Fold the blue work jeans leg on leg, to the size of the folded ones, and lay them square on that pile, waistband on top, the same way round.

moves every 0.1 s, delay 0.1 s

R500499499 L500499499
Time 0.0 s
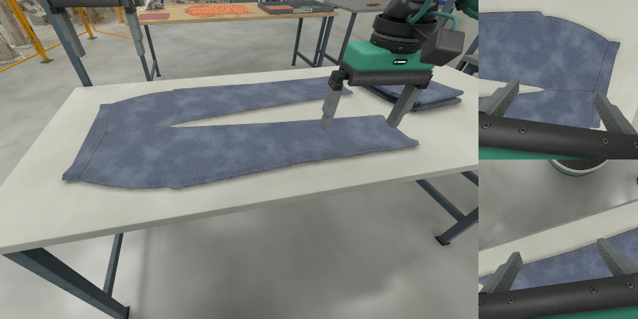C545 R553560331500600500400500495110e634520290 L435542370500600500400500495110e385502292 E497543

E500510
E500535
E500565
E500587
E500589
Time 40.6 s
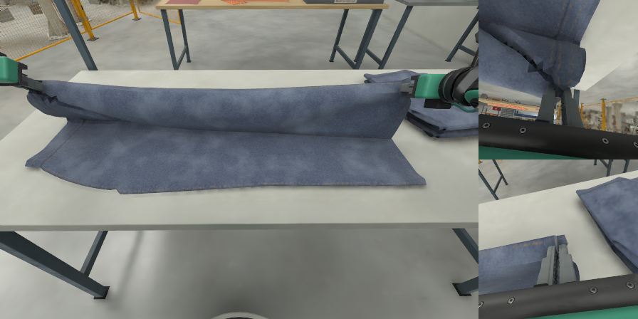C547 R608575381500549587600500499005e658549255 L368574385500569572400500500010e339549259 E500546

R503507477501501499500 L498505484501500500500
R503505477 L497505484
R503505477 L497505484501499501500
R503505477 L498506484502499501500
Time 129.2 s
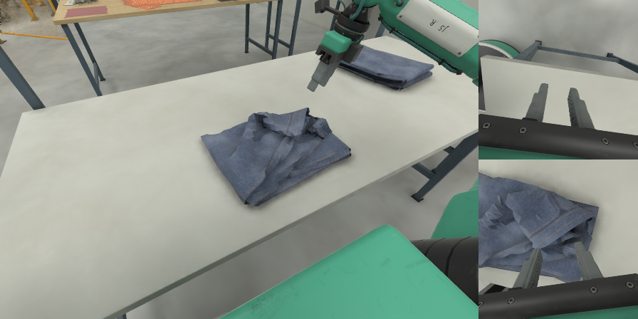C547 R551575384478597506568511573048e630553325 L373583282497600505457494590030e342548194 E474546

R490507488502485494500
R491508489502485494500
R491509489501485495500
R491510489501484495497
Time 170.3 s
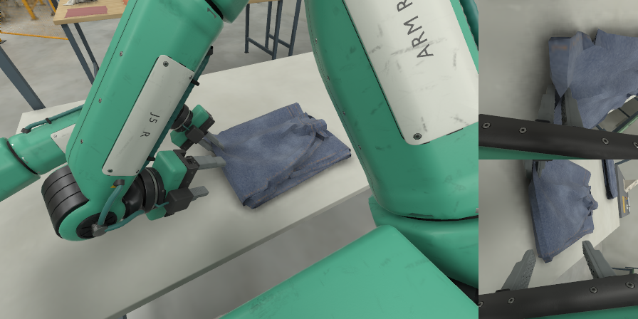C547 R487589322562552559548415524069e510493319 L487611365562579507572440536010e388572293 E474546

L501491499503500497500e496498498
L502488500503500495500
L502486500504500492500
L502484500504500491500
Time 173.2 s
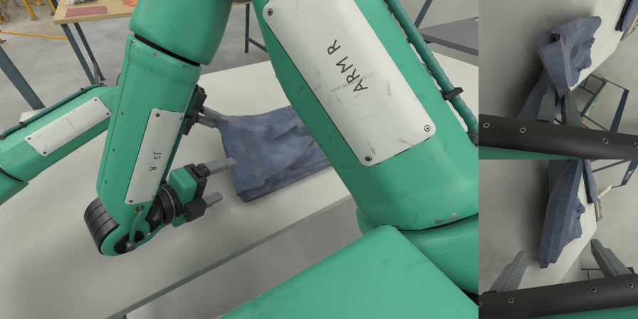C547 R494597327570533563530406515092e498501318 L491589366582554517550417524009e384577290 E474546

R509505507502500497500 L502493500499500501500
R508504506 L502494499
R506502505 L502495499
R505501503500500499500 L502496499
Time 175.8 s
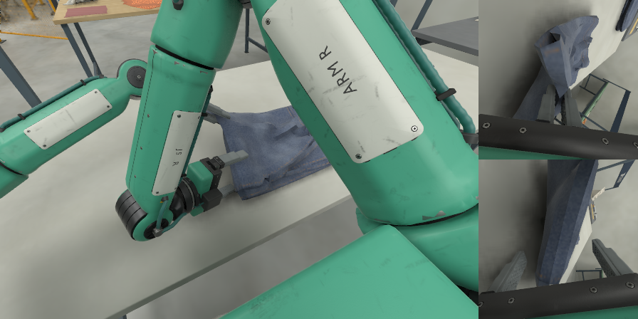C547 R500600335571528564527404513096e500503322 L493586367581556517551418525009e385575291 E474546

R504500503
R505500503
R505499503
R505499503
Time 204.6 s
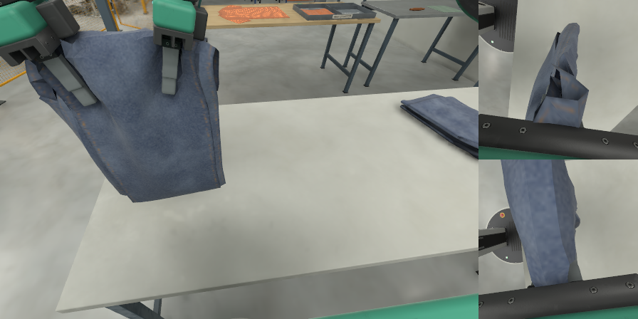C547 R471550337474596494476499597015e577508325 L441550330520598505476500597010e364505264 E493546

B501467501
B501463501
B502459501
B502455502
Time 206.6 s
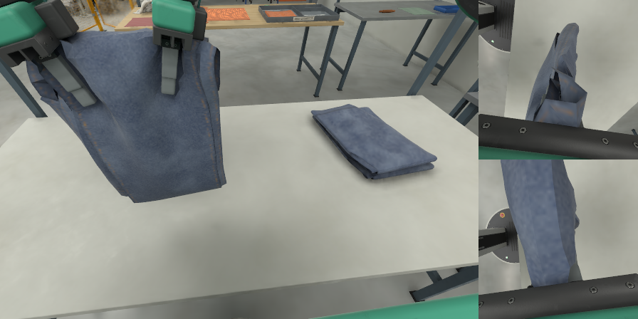C547 R470550337474596494476499597015e575508324 L441550329520598505476500597010e362505263 E493546

B503421503
B503421503
B503421503
B503423502
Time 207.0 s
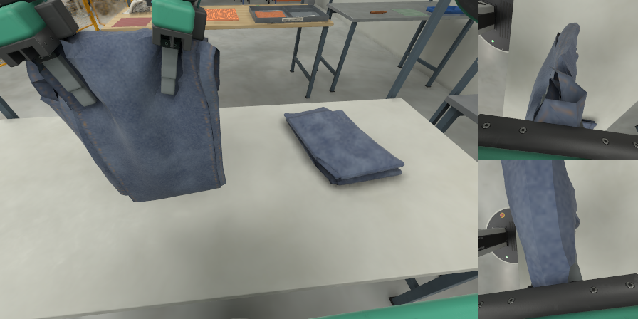C547 R470550337474597494476499597015e575508324 L441550330520598505476500597010e362505263 E493546

B503423502
B503425503
B503426503
B503427503
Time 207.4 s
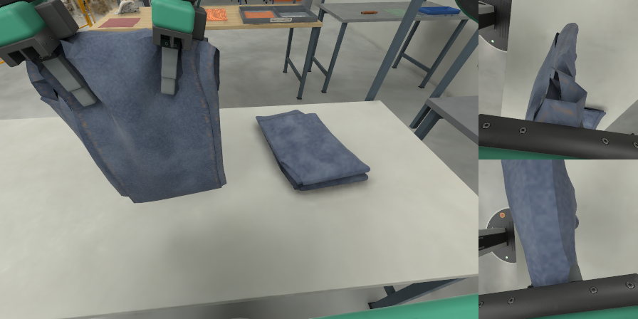C547 R470550337474596494476499597015e575508324 L441550330520598505476500597010e362505263 E493546

B503430502
B502431502
B502435502
B502436502
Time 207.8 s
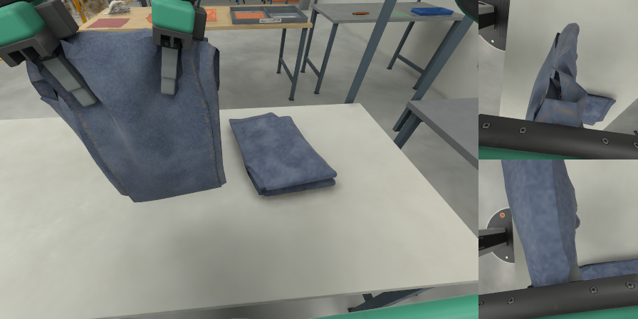C547 R470550337474596494476499597015e575508324 L441550330520598505476500597010e362505263 E493546

B503439502
B502443502
B502446502
B502450502
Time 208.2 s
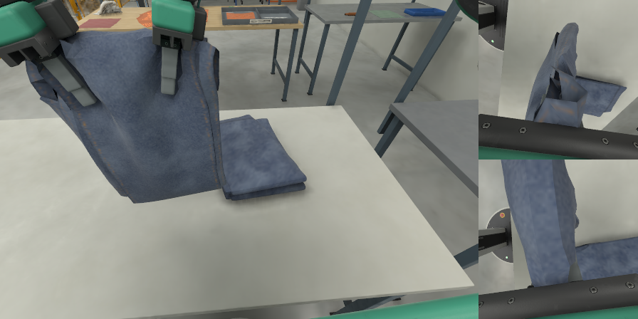C547 R470550337474596494476499597015e575508324 L441550330520598505476500597010e362505263 E493546

R500498498500499500500 B502453502
B502456502
B502460501
R501498498 B501465501
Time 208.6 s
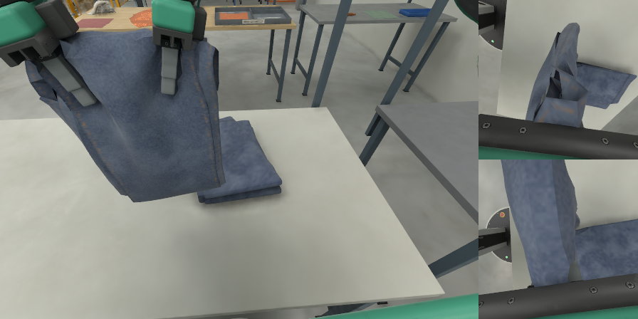C547 R470550337475597494476499597015e577508325 L441550330520598505476500597010e364505264 E493546

B501469501
B501473501
B501478501
B500482501
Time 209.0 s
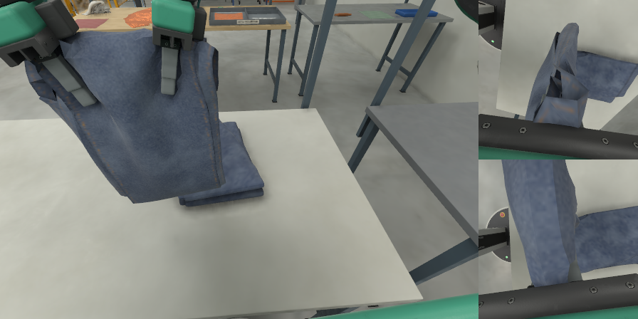C547 R470550337474596494476499597015e575508325 L441550330520598505476500597010e362505263 E493546

B501486500
B501490500
hold
hold
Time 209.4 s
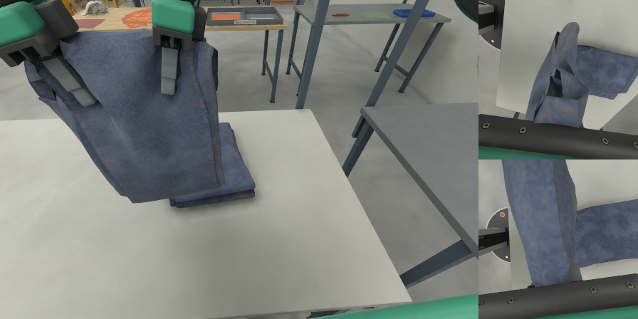C547 R470550337474597494476499597015e575508325 L441550330520598505476500597010e362505263 E493546

hold
hold
hold
hold
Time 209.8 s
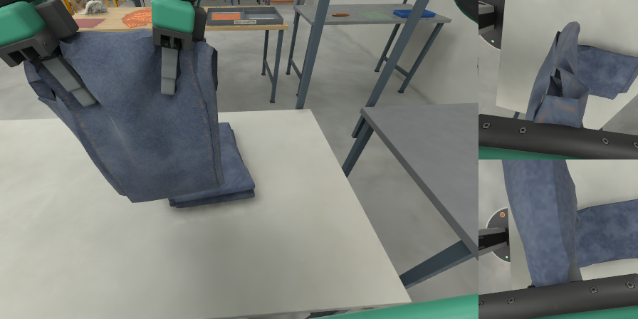C547 R470550337475597494476499597015e575508325 L441550330520598505476500597010e362505263 E493546

hold
hold
hold
hold
hold
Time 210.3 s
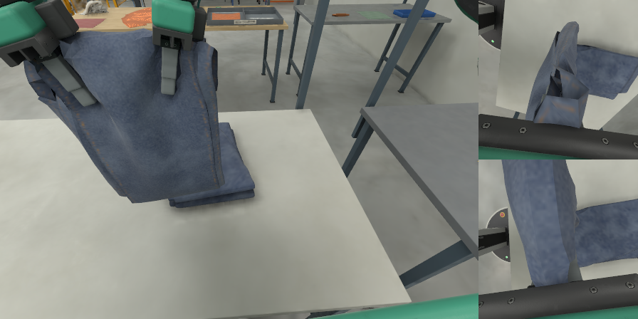C547 R470550337475597494476499597015e575508325 L441550330520598505476500597010e362505263 E493546

hold
hold
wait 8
R502499502 L502498502
R502499506 L502498507501500500500
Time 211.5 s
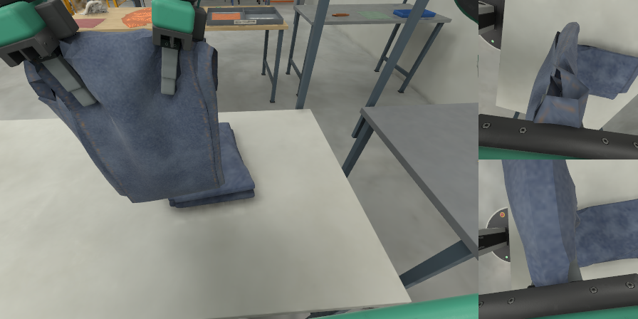C547 R470550337475597494476499597015e575508324 L441550330520598505476500597010e362505263 E493546

R503498512501500501500 L503498512
R503497516 L503498516502500500500
R504497520502500501500 L503497520502500500500
R503497522502500501500 L503497523503500501500e512496515
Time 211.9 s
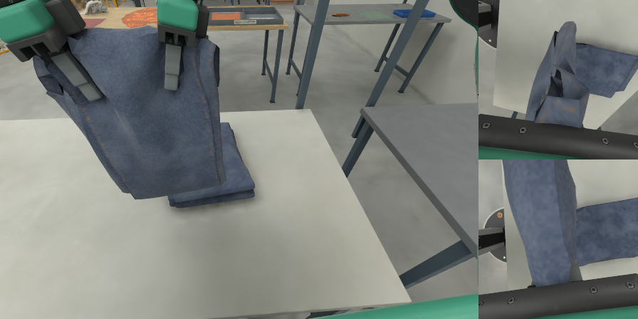C547 R471550343474596495476498597015e575510326 L442550336520598506476499597010e365505268 E493546

R503498523503500501500 L503498524503500501500e513495515
R504498524503500501500 L504497524503500500500e512497515
R504498524503500501500 L503497524503500500500e511499516
R503498524503500501500 L503498524504500501500e511500516
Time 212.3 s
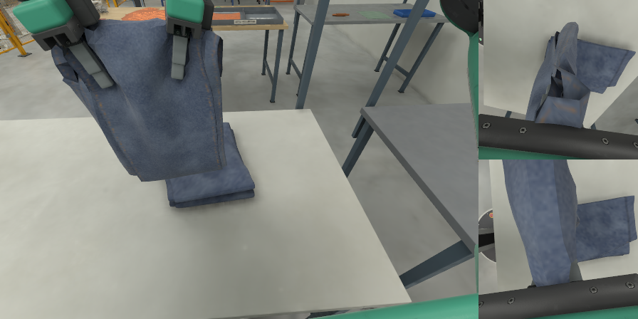C547 R472550352473596498477495597015e574511326 L442550345519598509477496597010e368503272 E493546

R503498523504500501500 L503498524504500501500e510500515
R503497523504500501500 L503498524504501500500e511500515
R502497523504500501500 L502498524504500500500
R502498523504500501500 L502498524504500501500
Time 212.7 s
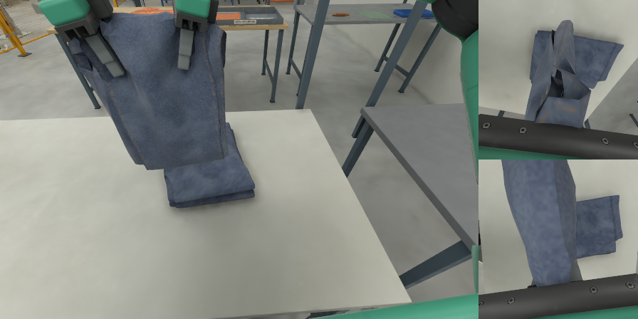C547 R473550364472596503478490597015e573513328 L443550357518597514478491597010e374503279 E493546

R502498524504500501500 L501497524504500501500
R502498524504500501500 L502498523504500501500
R502498523504500502500 L502498524505500500500e511501513
R501498523505500502500 L502498523505500500500
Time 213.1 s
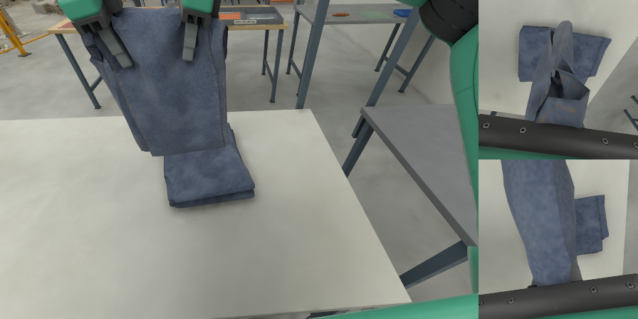C547 R473550373472596507478486597015e571514329 L444550366517597518478486597010e377504283 E493546

R501498523505500501500 L501497523504500501500
R501498524505500501500 L500498524504500501500
R501498524505500501500 L500498524505500501500
R501498524505500502500e489503502 L501498524505500501500e512502513
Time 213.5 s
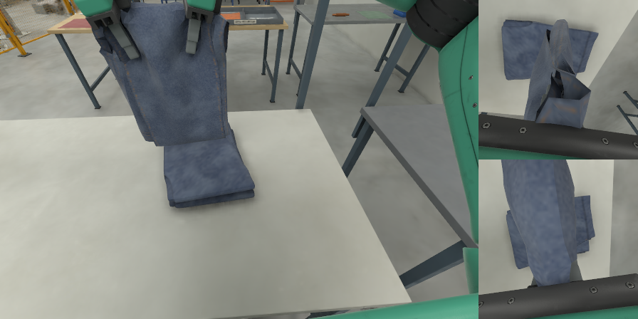C547 R473550385470594514479479596015e568517330 L444550378516596524478480596010e382505289 E493546

R500498524505499502500 L501497523506500501500e513501513
R501497524506499502500 L501498523506500501500e512503513
R501498524506500501500 L500499524506500501500
R500499524506500501500 L500499525506500501500
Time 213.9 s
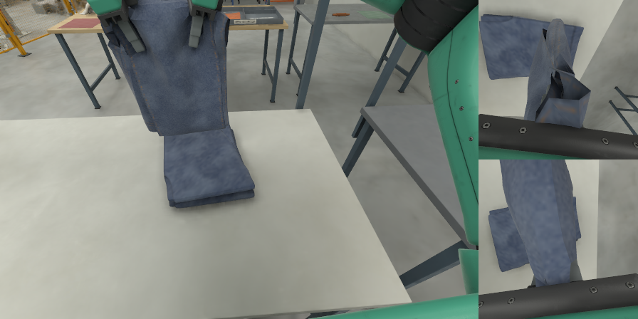C547 R473550394468593519479474594015e565517331 L444550387514594530479474594010e385505292 E493546

R499500524506500502500 L500499524506500501500
R500500523507500502500 L500499523506500501500
R501499523507500502500 L500499523507500501500e511505512
R500498523507500502500 L500499523507499501500e513504512
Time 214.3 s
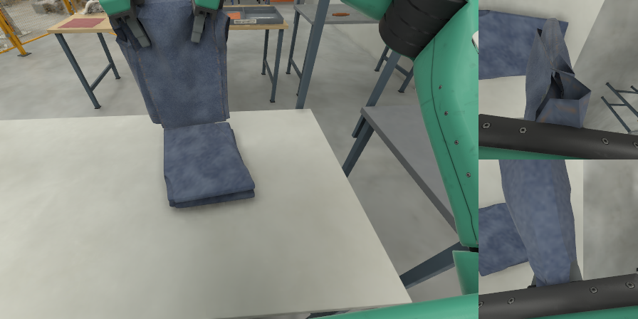C547 R473551404467591526479466592015e562520332 L444550398513592536480466592010e389507297 E493546

R500499523506500502500 L500499523507499501500e512506513
R499500523506500502500 L499500523506500501500e512509514
R499501524507500502500 L499501524506500501500e512510514
R498502525507500501500 L498502525506500501500e512511515
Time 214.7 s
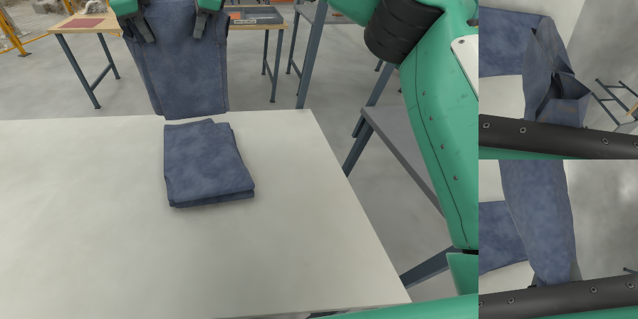C547 R473551415465588533480459589015e557522333 L443551408511589544480459589010e394509301 E493546

R497504526507500501500 L497503525507500502500e512512515
R495506525507500502500 L496506525507500502500e511514514
R497509519506500502500 L496509520506500501500e508513512
R498511512505500502500 L498511513505500501500
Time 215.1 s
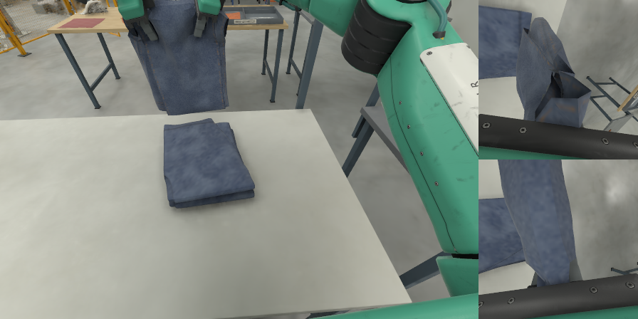C547 R471554426464584540481451585015e550527334 L442554419509585551481451585010e398513306 E493546

R500516505505500501500 L499516504504500501500
R501520499504500501500 L501520498504500500500
R503521494503500501500 L502522494503500500500
R504519490 L504520490502500500500
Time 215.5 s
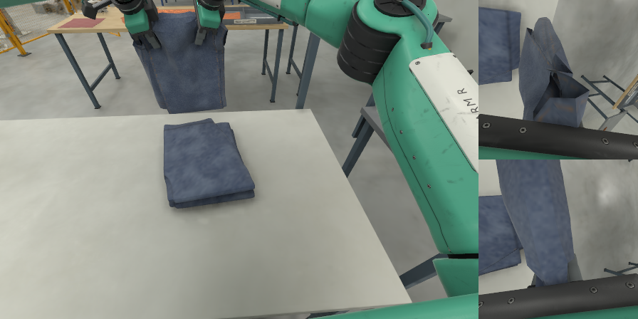C547 R470561430463581545482446582015e552531336 L441561423508582556481446582010e397516307 E493546

R506517485503499501500 L505518485502500500500e493500496
R506517481 L506517481503500500500e493495493
R507516479503500501500 L507516480503501501500e492498494
R506516480503500501500 L506516480503501501500e490504497
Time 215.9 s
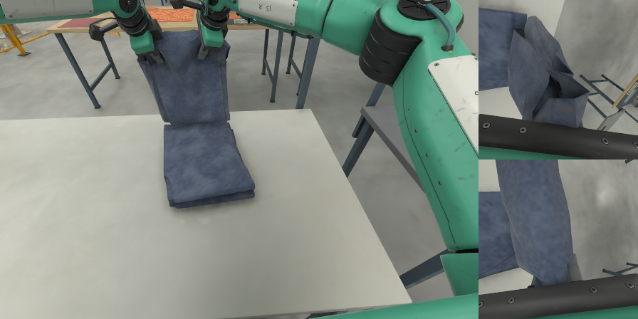C547 R472570425462580547482444581015e562531336 L442570418508581558481444580010e393515304 E493546

R505516482503500501500 L505517482503500500500e488509498
R505517482503499501500 L505517482503500500500e489508498
R506516482503499501500 L506516482503500500500e489509499
R506515481503500501500 L506515481503500501500e489511500
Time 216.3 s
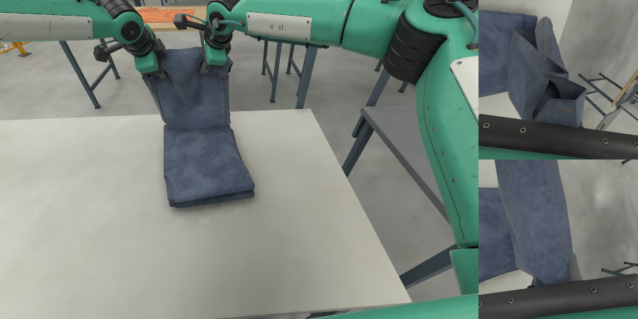C547 R474578418462577550483440578015e571531336 L444578411507578562482440578010e388516302 E493546

R506514483503500501500 L505514482503500501500e490510499
R504511485503500501500 L505512484503501501500e495505499
R504508488503500500500 L504509488
R503505490 L503505491502500500500
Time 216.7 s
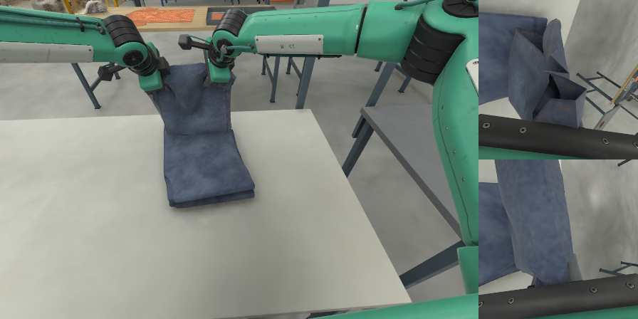C547 R476585412461575553483437576015e576530335 L446584405506576565483437576010e384518301 E493546

L502501495
R501499498501499501500 L501499497
hold
hold
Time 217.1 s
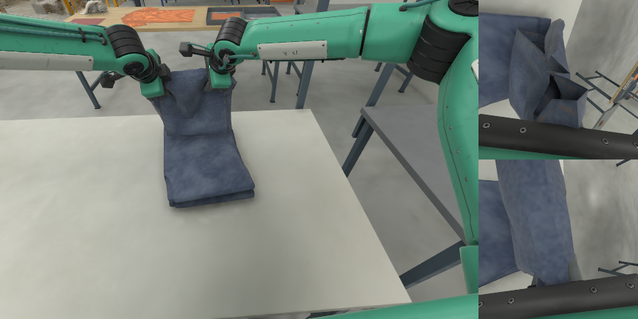C547 R476586409461574554483436575015e578530335 L447586403506575566483436575010e383518300 E493546

R501497498501500500500
hold
L501498498
L501498498
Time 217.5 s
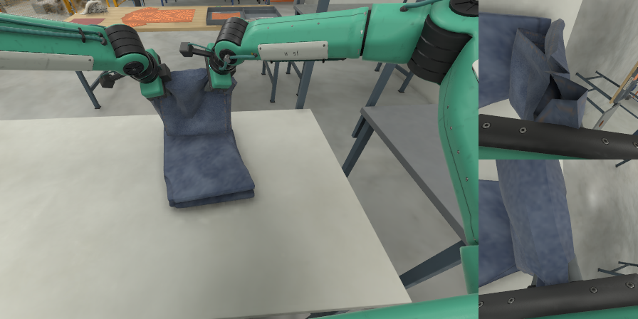C547 R476586409461574555483436575015e578530334 L447586403506575566483436575010e383518300 E493546

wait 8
L501497498
Re497502500 Le502503501
R501497499e497504500 Le502506501
Re498508500 Le501509500
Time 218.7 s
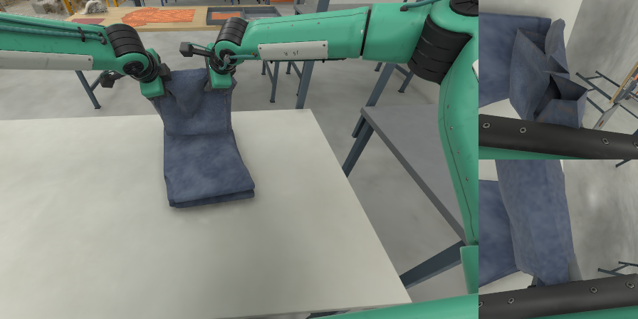C547 R476586409461574555483436575015e578529334 L447586402506575566483436575010e383518300 E493546

Re498511499 Le501511499
Re498513499 Le501513499
Re498514499 Le501514498
Re498514498 Le502515498
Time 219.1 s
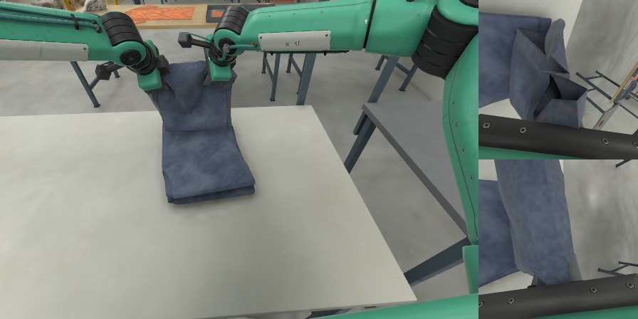C547 R476581409461574554483436575015e578527333 L447580402506575566483436575010e383516299 E493546

Re497516498 L501497499e502516498
Re497516498 Le502517498
Re497516498 Le502517498
Re497517499 Le502517499
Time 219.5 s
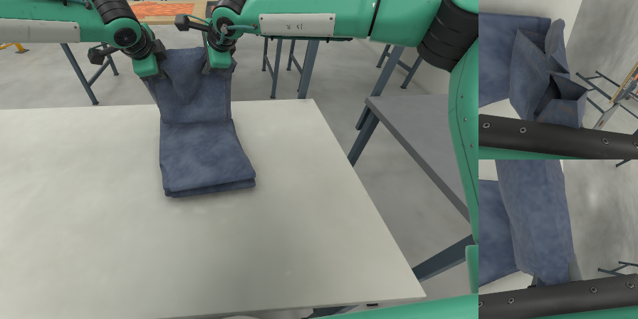C547 R476572410461574554483436575015e578523332 L447571403506575566483436575010e383513297 E493546

Re497516499 Le502516499
Re497515499 Le502516500
Re496514499 Le502515500
R500498498e496512499 L500498499e502513500
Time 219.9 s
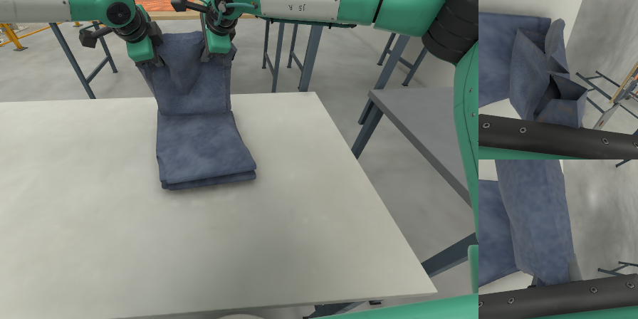C547 R476563410461574554483436575015e577521331 L447563403506575566483436575010e384510295 E493546

R500499498e497511500 Le502511501
Re497509501 L501499498
R501499499
hold
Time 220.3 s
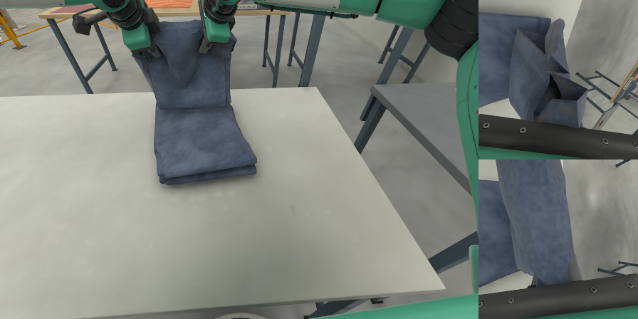C547 R476558410461574554483436575015e577519330 L447557403506575566483436575010e384509294 E493546

hold
hold
hold
R501500496502500500500 L500502497
R501502494 L500505495501501500500
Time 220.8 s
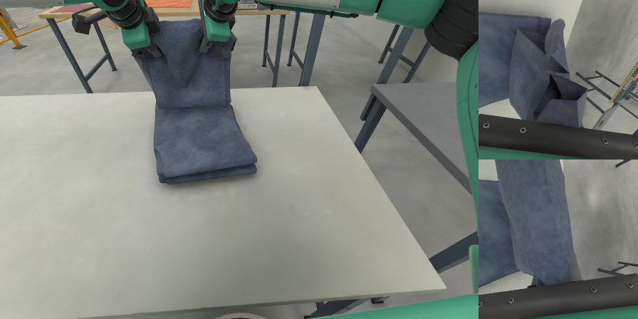C547 R476558410461574555483436575015e577519330 L447557403506575566483436575010e384509294 E493546

R502505491502500500500 L501507491502501501500
R503508489502500500500 L503509488503500501500
R505511486503500501500 L504511486503500500500
R505513484504499501500 L505513485503500500500
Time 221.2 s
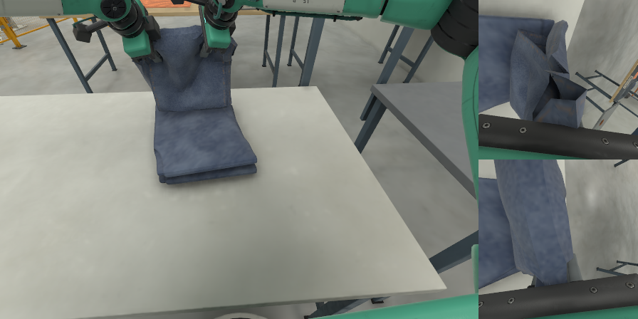C547 R477561406461573557483434573015e580518329 L448562399506573568484434573010e382509293 E493546

R505514483504499501500 L505514484503500501500
R505514484503500501500 L505513484503500501500e499499497
R506513484503500501500 L505513484503500500500e499499497
R505513484504500501500 L505514483503500501500
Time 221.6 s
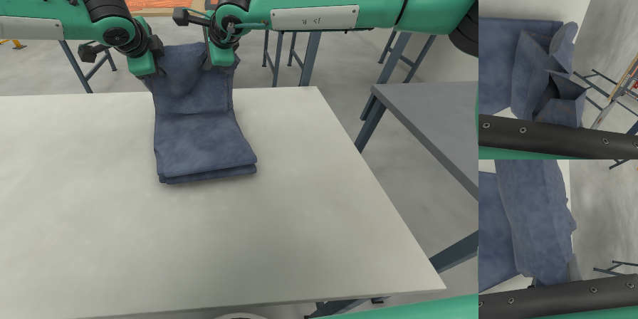C547 R478567401460570559484431571015e584518328 L449567394505571570484431571010e380509291 E493546

R505514484504500501500 L505515483504501501500
R504514484504499501500 L504514484504501501500
R504514484504499501500 L504514484504500500500
R505514484504500501500 L505514484504500500500
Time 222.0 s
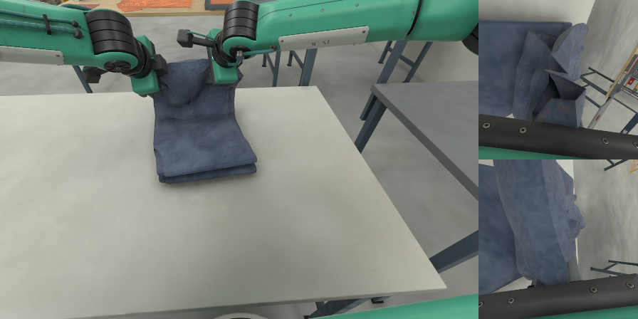C547 R480573395459566563484427567015e587519328 L450573388505567574485427567010e379509290 E493546

R505514484504500501500e506505501 L505514484504500501500
R505513484505500501500e506506501 L505513484504500501500
R504513483505500502500e506509502 L505514483505500501500
R505514484505500502500 L504514484505500501500
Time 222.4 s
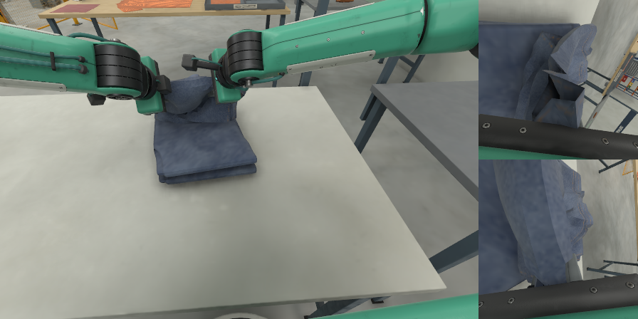C547 R482579388459562566485424563015e590521328 L452580382504563577486424563010e377511291 E493546

R505514485505499501500 L504514484505501501500
R504515484505499501500 L504514484505501501500
R504514484505500501500 L504515484504500501500e501509508
R504514484505500501500 L504514484504500501500e502508508
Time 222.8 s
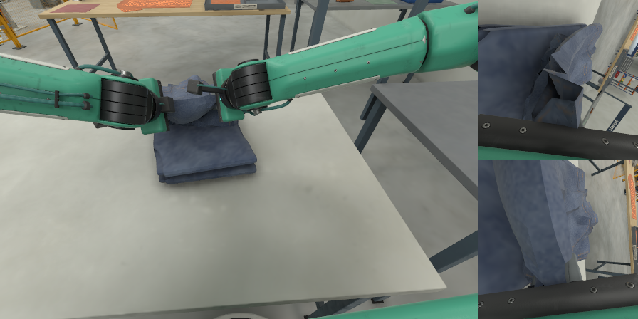C547 R483586382457557570487419558015e593526329 L454586375503558582487419558010e376515293 E493546

R504514485504500501500 L505514484504500501500e502510509
R504516485504500501500 L504515484504500501500e501513509
R504515485505499501500 L504515485505501501500e501512509
R504515485504499501500 L504515485504501501500e501515510
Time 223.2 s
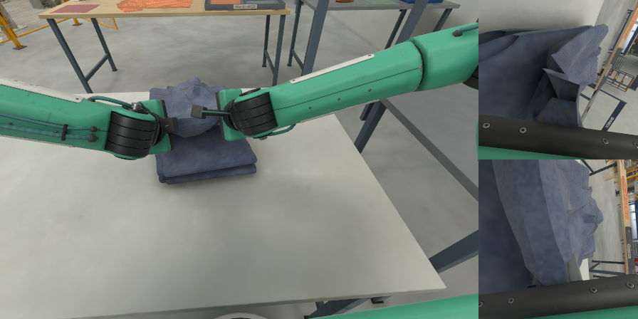C547 R485592376457552574488416553015e595532331 L455593369502553585488416553010e377519296 E493546

R503514486504500501500 L504513486504500501500e497522510
R503512488503500501500 L503512488503500500500e494527509
R502510491503500501500 L502509490502501500500e494521505
R501505494 L502506493502501500500
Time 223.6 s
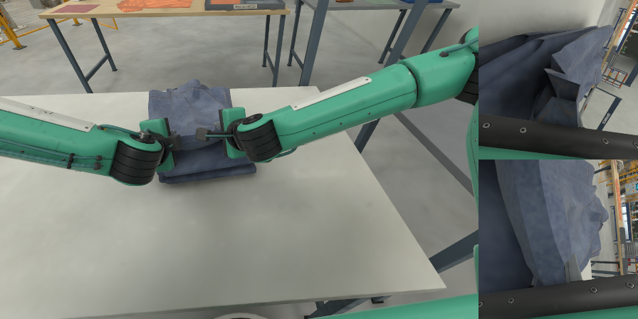C547 R486599370456547576489413548015e596539333 L456599364501548588489413548010e375529300 E493546

R501503495 L502503495
hold
hold
R500500499
